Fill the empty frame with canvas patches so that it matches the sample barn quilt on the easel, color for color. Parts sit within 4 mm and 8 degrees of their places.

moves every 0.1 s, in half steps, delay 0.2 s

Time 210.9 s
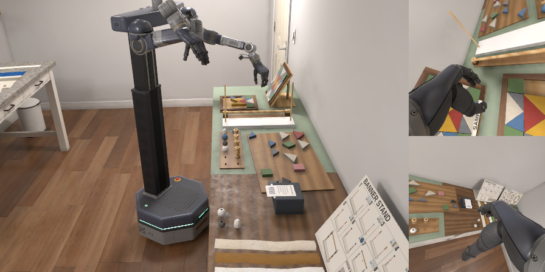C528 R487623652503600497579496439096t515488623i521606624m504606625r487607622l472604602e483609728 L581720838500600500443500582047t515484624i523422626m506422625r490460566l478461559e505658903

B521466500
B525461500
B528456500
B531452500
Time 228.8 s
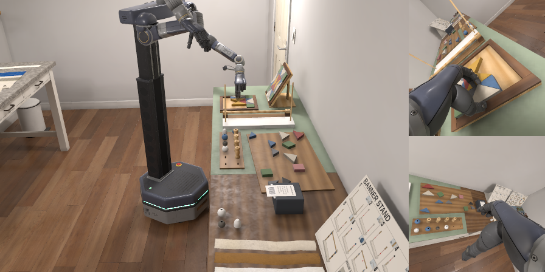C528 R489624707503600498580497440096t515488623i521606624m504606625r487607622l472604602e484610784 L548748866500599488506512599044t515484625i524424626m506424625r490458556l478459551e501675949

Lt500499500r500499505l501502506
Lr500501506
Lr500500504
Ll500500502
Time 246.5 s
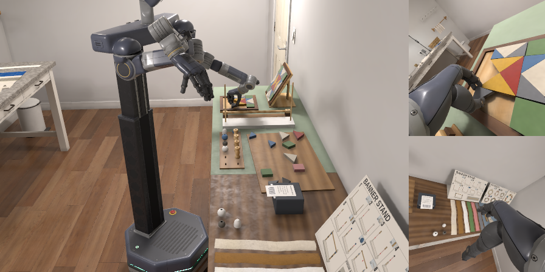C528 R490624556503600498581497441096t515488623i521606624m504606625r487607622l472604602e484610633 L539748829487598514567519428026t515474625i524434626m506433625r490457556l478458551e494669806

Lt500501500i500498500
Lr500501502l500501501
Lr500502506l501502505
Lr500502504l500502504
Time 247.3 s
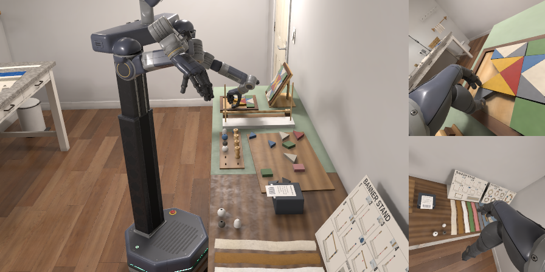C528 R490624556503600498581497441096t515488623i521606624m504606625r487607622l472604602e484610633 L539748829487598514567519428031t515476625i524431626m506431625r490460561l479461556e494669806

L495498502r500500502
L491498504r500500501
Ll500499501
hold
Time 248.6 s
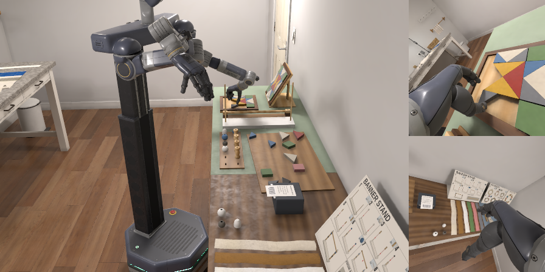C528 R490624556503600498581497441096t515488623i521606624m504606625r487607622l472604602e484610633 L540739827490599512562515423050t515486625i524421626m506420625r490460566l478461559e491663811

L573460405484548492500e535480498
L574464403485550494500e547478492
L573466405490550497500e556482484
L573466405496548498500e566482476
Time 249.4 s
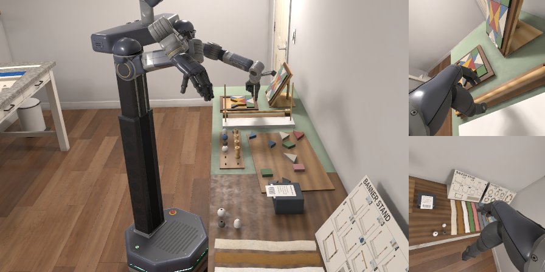C528 R490624556503600498581497441096t515488623i521606624m504606625r487607622l472604602e484610633 L572721786499600500495499400051t515486625i524421626m506420625r490460566l478461559e512654805

L574464403498548499500e560474452
L572466402498550499500e554476451
L573466405499550497500e551476448
L573466405499548497500e549476444
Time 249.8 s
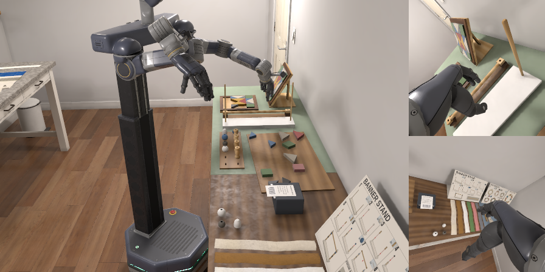C528 R490624556503600498581497441096t515488623i521606624m504606625r487607622l472604602e484609633 L589714764499600500458499409051t515486625i524421626m506420625r490460566l478461559e526648794

L572468402498548499500e548478437
L572474402500550500500e544484432
L574496403499550497500e536496431
L571524410499550497500e527510430
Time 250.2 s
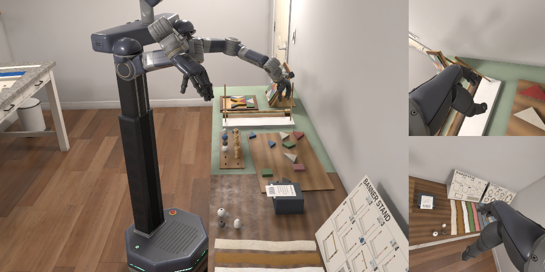C528 R490624556503600498581497441096t515488623i521606624m504606625r487607622l472604602e484610633 L606707742499600500427499432051t515486625i524421626m506420625r490460566l478461559e536643780

L550566433499548497500e516532443
L530600459499548497500e501550462
L514620482499550497500e488562480
L504624497499546497500e480562486
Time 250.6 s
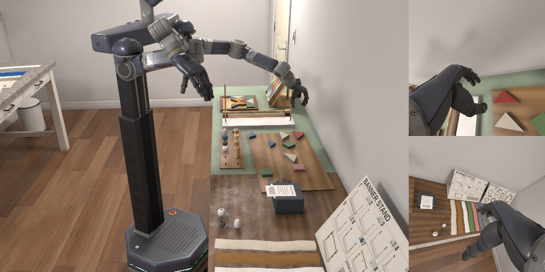C528 R490624556503600498581497441096t515488623i521606624m504606625r487607622l472604602e484610633 L619717723499600500407499464051t515486625i524421626m506420625r490460566l478461559e539649768

L495606504498532499500e486552479
L495578506498516499500
L495542504
hold
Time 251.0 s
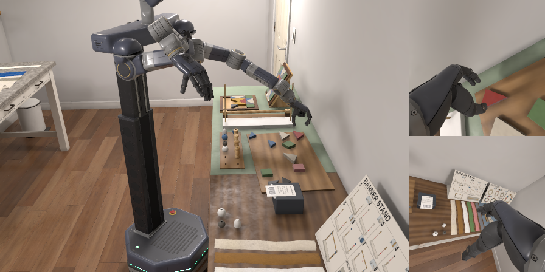C528 R490624556503600498581497441096t515488623i521606624m504606625r487607622l472604602e484609634 L621741722499600500400499493051t515486625i524421626m506420625r490460566l478461559e536660764

hold
hold
hold
hold
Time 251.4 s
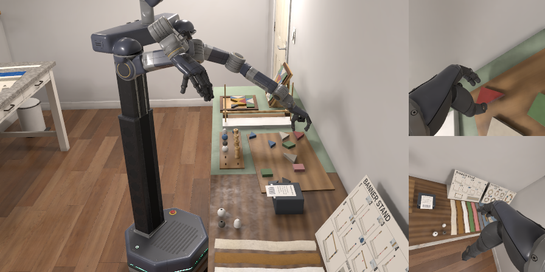C528 R490624556503600498581497441096t515488623i521606624m504606625r487607622l472604602e484609633 L621744722500600500400500494051t515486625i524421626m506420625r490460566l478461559e536661764

hold
hold
hold
L496514500
L495528497501500498500
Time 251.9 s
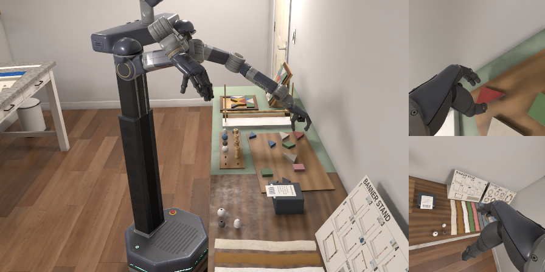C528 R490624556503600498581497441096t515488623i521606624m504606625r487607622l472604602e484609633 L621744722500600500400500493051t515486625i524421626m506420625r490460566l478461559e536661764

L495528497
L496520500
L497512501
L497506501
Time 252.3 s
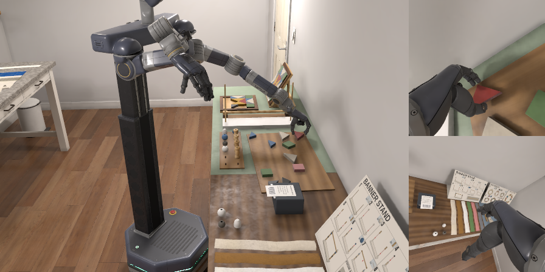C528 R490624556503600498581497441096t515488623i521606624m504606625r487607622l472604602e484609633 L621750722500600500400500493051t515486625i524421626m506420625r490460566l478461559e535664761

L496502500
hold
hold
hold
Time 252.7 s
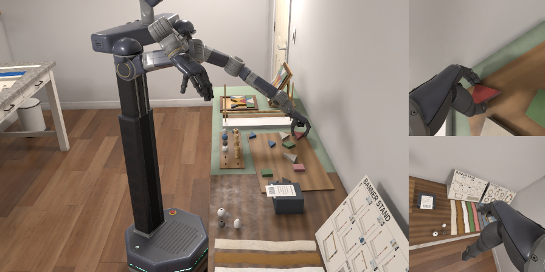C528 R490624556503600498581497441096t515488623i521606624m504606625r487607622l472604602e484609633 L621751722500600500400500493051t515486625i524421626m506420625r490460566l478461559e535665760

Lt500494500i500507500m500505500
hold
Li500507499m500505500
Lt500495500i500508499m500505500
Lt500500499i500502500m500505500
Lt500497499m500501499
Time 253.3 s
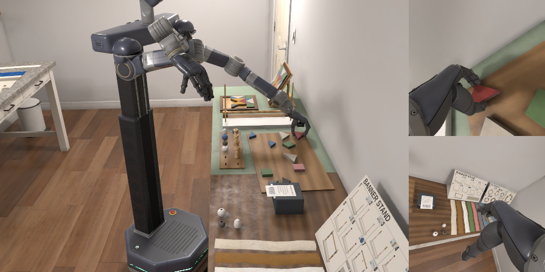C528 R490624556503600498581497441096t515488623i521606624m504606625r487607622l472604602e484609633 L621751722500600500400500493041t515482625i524427626m506425625r490460566l478461559e535665760

Lt501491498i499502499m500501499r500499498l501500499
Lt501488499i499504499m500502499r500500497l501500497
Lt501491499
Li499505499m500504499r500500497l501500497
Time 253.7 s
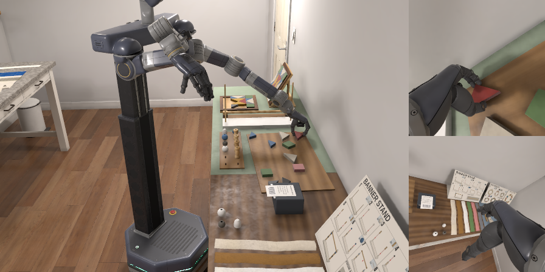C528 R490624556503600498581497441096t515488623i521606624m504606625r487607622l472604602e484609633 L621751722500600500400500493039t515481624i524428626m506426625r490460565l479461559e535665760

Lt500493499m500505499r500500497
Lt500492499i499506499r500500497l500500498
Lr500500497l500500498
L497486501l500500498
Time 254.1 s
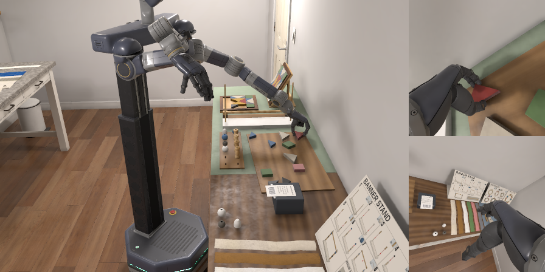C528 R490624556503600498581497441096t515488623i521606624m504606625r487607622l472604602e484609633 L621751722500600500400500493038t515481624i524429625m506426625r491460561l479461555e535665760

L497468501t501491499r500499497l500499498
L496444503500506500500
L495420502500516500500t501490498l500499499e507460548
L484406514500522500500t501489498r499499499l500499499e501450568
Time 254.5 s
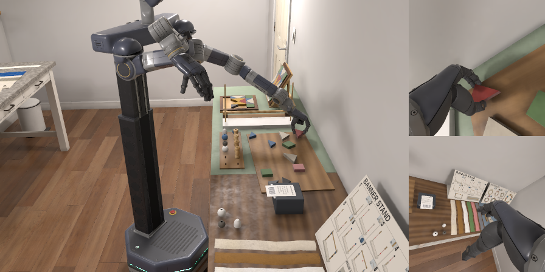C528 R490624556503600498581497441096t515488623i521606624m504606625r487607622l472604602e484609633 L621745722500600500400501495038t515481625i524429625m506426625r491459558l479460552e535662764

L466402536499526502500t501488498i499506499m500505499
L448410557499528502500r499499499l500499499
L437424571500530500500r500499499
L430434579499530502500e438462599
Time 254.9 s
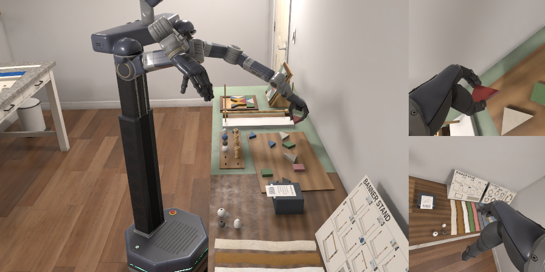C528 R490624556503600498581497441096t515488623i521606624m504606625r487607622l472604602e484609633 L614725729501600500401501514038t515480624i524429626m506426625r490458557l478459551e531652785

L429442581499530502500e432460589
L428444580499530502500e423464580
L427446582499530502500e417470570
L436450573499526502500e426478552
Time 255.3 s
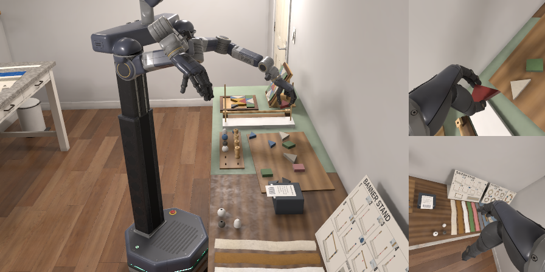C528 R490624556503600498581497441096t515488623i521606624m504606625r487607622l472604602e484610633 L601713745501600500406501533038t515480624i524429626m506426625r490458556l478459551e519646801

L448460557500520500500e439488536
L466474536500514500500e463494519
L484488514
L495496502499502502500
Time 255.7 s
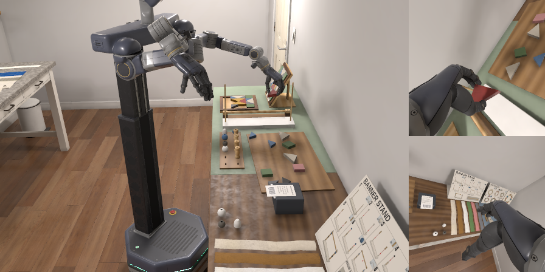C528 R490624556503600498581496441096t515488623i521606624m504606625r487607622l472604602e484610633 L588703761501600500414501550038t515480624i524429626m506426625r490458556l478459551e500640815

hold
hold
L497498501 B500499503
B501496513
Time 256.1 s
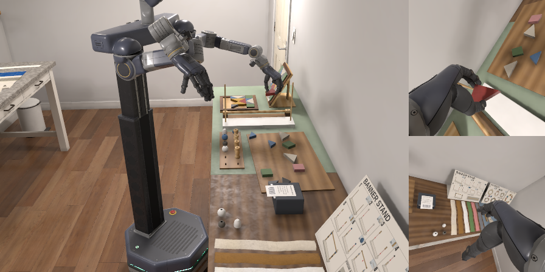C528 R490624556503600498581497441096t515488623i521606624m504606625r487607622l472604602e484610633 L588703761500600500414500551038t515480624i524429626m506426625r490458556l478459551e500640815

B502493528
B503489542
B503486553
B504483561
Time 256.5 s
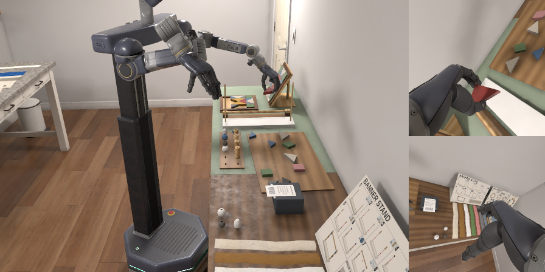C528 R498624558503600498584496446096t515488623i521606624m504606625r487607622l472604602e487610634 L584703769500600500411500546038t515480624i524429626m506426625r490458556l478459551e495640817

B505482567
B505481571
B505481571
B505482567
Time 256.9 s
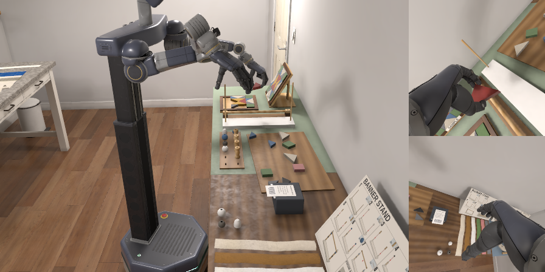C528 R529624569503600499594497466096t515488623i521606624m504606625r487607622l472604602e501610642 L566703794500600500403500525038t515480624i524429626m506426625r490458556l478459551e466640821

B504484560
B503487551
B502490540
Lt500489498r500499500 B502493526
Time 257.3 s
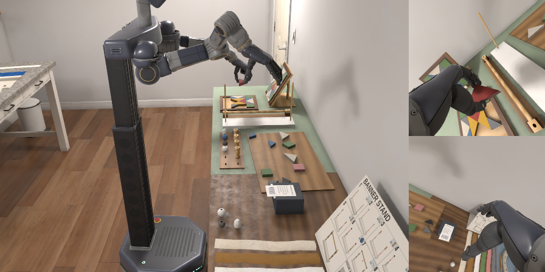C528 R552624584503600499599497484096t515488623i521606624m504606625r487607622l472604602e511610650 L546703811500600500400500506038t515480624i524429626m506426625r490458556l478459551e443640820

B501496512
hold
L499498497
hold
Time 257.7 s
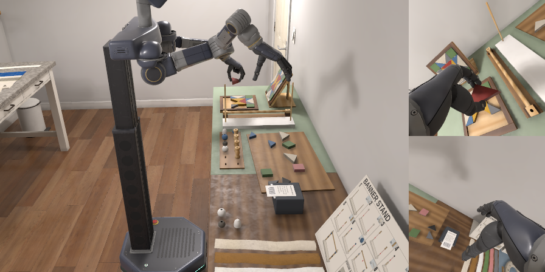C528 R558624589503600500599497489096t515488623i521606624m504606625r487607622l472604602e514610653 L541703815500600500400500501038t515480624i524429626m506426625r490457556l478459551e437640819

hold
L495518518
L493540539
L491560556500502500500
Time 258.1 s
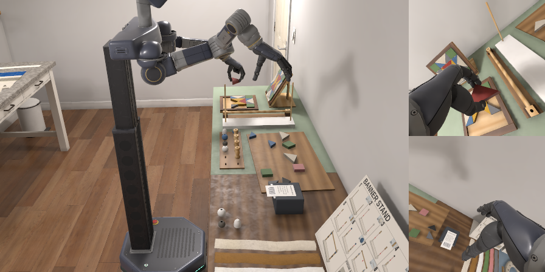C528 R558624589503600500599497489096t515488623i521606624m504606625r487607622l472604602e514610653 L541705817500600500400500501038t514480624i524429626m506426625r490457556l478459551e437642818

L491572570501504498500
L489576573502504492500e509562482
L488576572501502485500e507566477
L486576571500502482500
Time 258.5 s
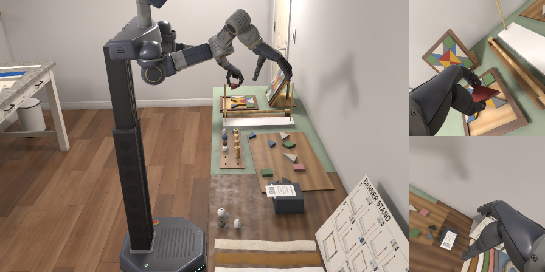C528 R558624589503600500599497489096t515488623i521606624m504606625r487607622l472604602e514610653 L539720832502600500400502503038t514480624i524429626m506426625r490457556l478459551e439654815

L486578562500502482500
L490572537503502481500
L494560512502502483500
L495532502503500490500
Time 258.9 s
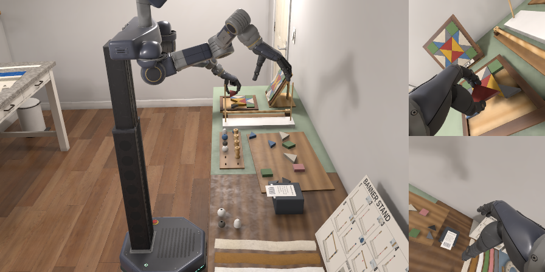C528 R558624589503600500599497489096t515488623i521606624m504606625r487607622l472604602e514610653 L538738845516599499401516504038t514480624i524429626m506426625r490457556l478459551e443670808

L496508498
hold
hold
L498506499500498500500
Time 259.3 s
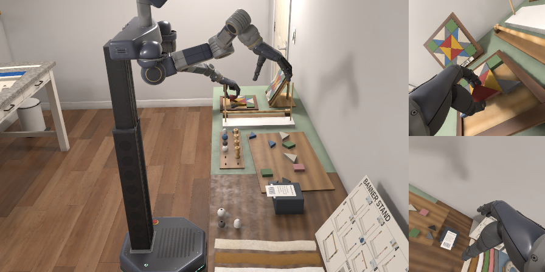C528 R558624589503600500599497489096t515488623i521606624m504606625r487607622l472604602e514610653 L538742845521598499402521505038t514480624i524429626m506426625r490457556l478459551e444674805

L499518497
L499528497
L499530497
L503518499
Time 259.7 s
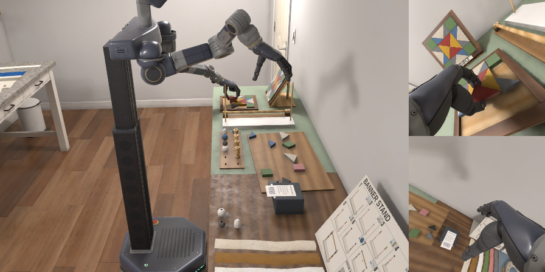C528 R558624589503600500599497489096t515488623i521606624m504606625r487607622l472604602e514610653 L538746845520598499402520504038t514480624i524429626m506426625r490457556l478459551e446675804

L506504501
hold
hold
hold
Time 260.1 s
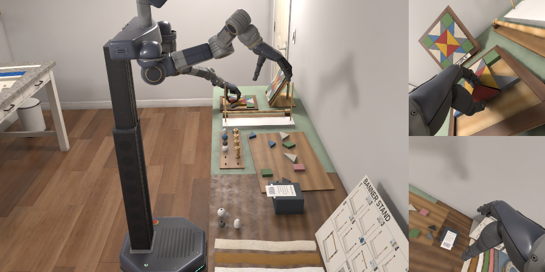C528 R558624589503600500599497489096t515488623i521606624m504606625r487607622l472604602e514610653 L539749846520598499402520504038t514480624i524429626m506426625r490457556l478459551e449676803

L499498497t501494499i499503499m500503499
L499498497t501500500i500501500m500501500
Lt500501500i500498500m500498500
Lt500502500i500497500m500497500
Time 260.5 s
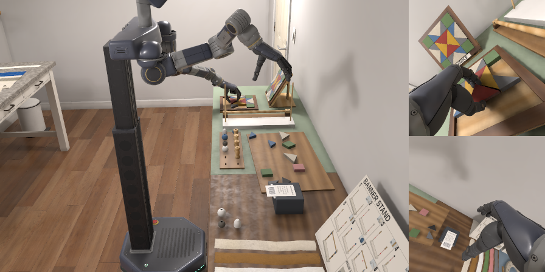C528 R558624589503600500599497489096t515488623i521606624m504606625r487607622l472604602e514610653 L539749846520598500402520504039t515481624i524429625m506426625r490457556l478459551e449676803

Lt500502500i500497500m500497500
hold
Lt500501500i500498500
Li500498500r500502504l501502503
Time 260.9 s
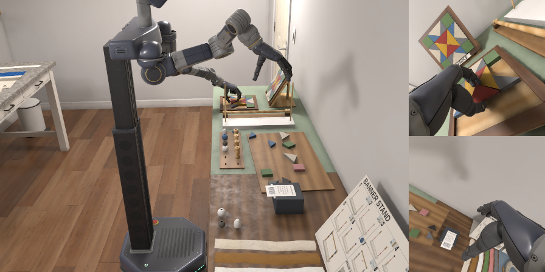C528 R558624589503600500599497489096t515488623i521606624m504606625r487607622l472604602e514610653 L539749846520598500402520504044t515484624i524425626m506423625r490457556l478459551e449676803

Lt500499500m500501500r500501504l500502505
Lr500502507l500501504
Ll500500502
Lr500501505l500500502
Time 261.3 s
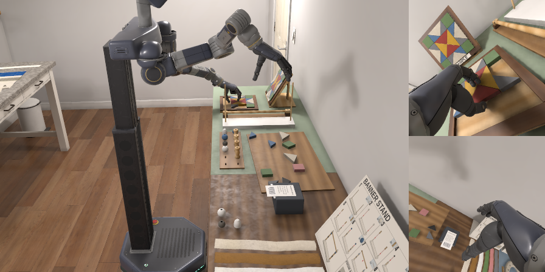C528 R558624589503600500599497489096t515488623i521606624m504606625r487607622l472604602e514610653 L539749846520598500402520504044t515483624i524424626m506423625r490459561l478460555e449676803

Lr500500502
L498486499t500506500i500494500m501493500r500500502l500500502
L496468498e485486512
L501448489499502502500l501500502e476472521
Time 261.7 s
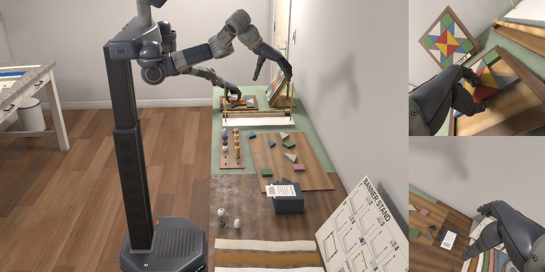C528 R558624589503600500599497489096t515488623i521606624m504606625r487607622l472604602e514610653 L539748846521598500402521504046t515484624i524422626m506422625r490460565l478460557e448676804

L514430473500504509500
L527432447501506516500t500501500
L543448416502508519500
L553460397502508519500e535444529
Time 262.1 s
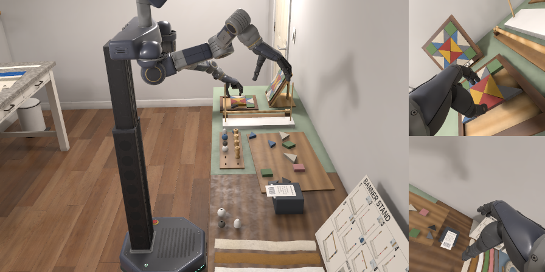C528 R558624589503600500599497489096t515488623i521606624m504606625r487607622l472604602e514610653 L541736842516599499401516506056t515489624i524418626m507417625r490460566l479461559e444670808

L556468391500506518500e553442525
L555472393500506513500e562452516
L555472393499508506500e558468505
L553472392500508500500e556476500
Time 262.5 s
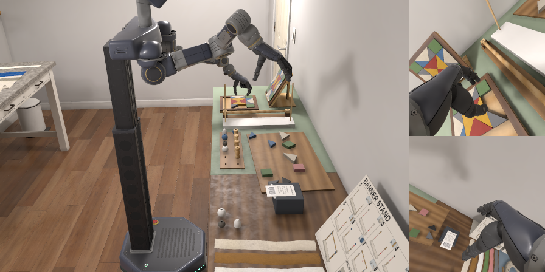C528 R558624589503600500599497489096t515488623i521606624m504606625r487607622l472604602e514610653 L554728817501600500401501513057t515489624i524418626m507417625r490460566l479461559e453655814

L553472392500508500500e562480493
L551474391500508500500e569480488
L553474392498506499500e572480483
L547478403498506499500e567486478
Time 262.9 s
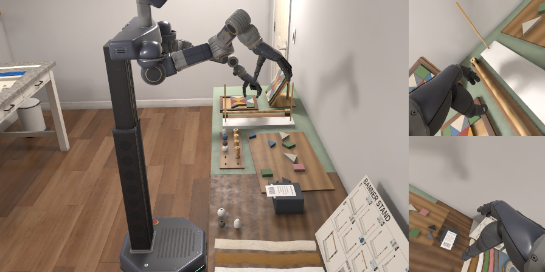C528 R558624589503600500599497489096t515488623i521606624m504606625r487607622l472604602e514609653 L566722793500600500402500519057t515489624i524418626m507417625r490460566l479461559e467650813

L537482423500506500500e554494478
L521488450501504498500e535498484
L506494479e517496493
hold
